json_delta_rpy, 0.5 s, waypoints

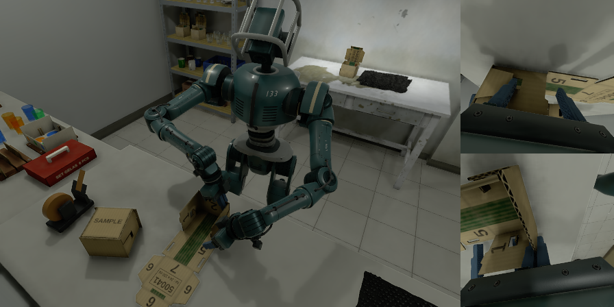R 468 37 73, 1 35 -94, -100 5 1, 2. L 567 49 43, -9 -62 -78, 99 -15 0, 79. Base. Camera 1003 312 782, -71 -34 -62, -43 90 0

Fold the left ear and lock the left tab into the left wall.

{"right": {"position": {"x": 5.1, "y": 0.8, "z": -1.5}, "rotation": {"roll": 1.8, "pitch": -0.4, "yaw": -1.4}, "grip": 0.00}, "left": {"position": {"x": -4.6, "y": -8.9, "z": -4.0}, "rotation": {"roll": -1.6, "pitch": 1.0, "yaw": 2.2}, "grip": 0.74}, "base": {"forward": 0.5, "left": 0.6, "turn_left": 0.0}}
